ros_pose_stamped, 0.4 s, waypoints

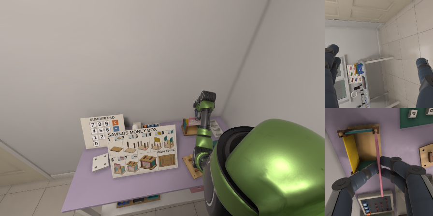R 492 -642 191, -4 3 -100, -87 48 5, 0, tips 0 -8 144, 12 8 146, -12 8 146. L 446 487 201, 72 53 -44, -36 -26 -90, 126, tips 0 75 145, 12 -74 147, -12 -74 147. Base. Head -35 40. Camera 103 -50 834, 63 -44 -64, -57 -82 0
right_pose: {position: {x: 0.4916, y: -0.6417, z: 0.1906}, orientation: {x: 0.507, y: -0.861, z: -0.025, w: 0.009}}
right_gripper: {position: 0.0000}
right_thumb: {thumb_x: 0.0000, thumb_y: -0.0077, thumb_z: 0.1445}
right_index: {index_x: 0.0115, index_y: 0.0084, index_z: 0.1457}
right_middle: {middle_x: -0.0115, middle_y: 0.0083, middle_z: 0.1458}
left_pose: {position: {x: 0.4461, y: 0.4869, z: 0.2012}, orientation: {x: -0.756, y: 0.388, z: -0.238, w: 0.471}}
left_gripper: {position: 0.1261}
left_thumb: {thumb_x: 0.0000, thumb_y: 0.0752, thumb_z: 0.1454}
left_index: {index_x: 0.0115, index_y: -0.0741, index_z: 0.1465}
left_middle: {middle_x: -0.0115, middle_y: -0.0741, middle_z: 0.1465}
base: {forward: 0.0000, left: 0.0000, turn_left: 0.000}
head: {pan: -0.612, tilt: 0.692}

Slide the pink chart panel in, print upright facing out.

right_pose: {position: {x: 0.4915, y: -0.6418, z: 0.1813}, orientation: {x: 0.507, y: -0.861, z: -0.029, w: 0.008}}
right_thumb: {thumb_x: 0.0000, thumb_y: 0.0039, thumb_z: 0.1389}
right_index: {index_x: 0.0115, index_y: -0.0004, index_z: 0.1420}
right_middle: {middle_x: -0.0115, middle_y: -0.0005, middle_z: 0.1420}
left_pose: {position: {x: 0.4461, y: 0.4866, z: 0.2014}, orientation: {x: -0.758, y: 0.391, z: -0.237, w: 0.465}}
base: {forward: 0.0000, left: -0.0001, turn_left: 0.000}
